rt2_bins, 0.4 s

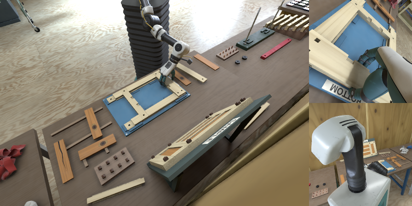R 400 -604 854, 0 0 -100, -50 -86 0, 54, tips 17 12 124, 25 81 125, 6 81 126, -10 43 55, -22 42 51. Base. Camera 656 -1280 1560, -30 54 -79, 91 41 -6

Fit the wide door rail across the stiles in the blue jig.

0 128 128 126 128 128 128 151 128 131 127 128 126 127 128 126 127 128 128 128 128 128 128 128 128 128
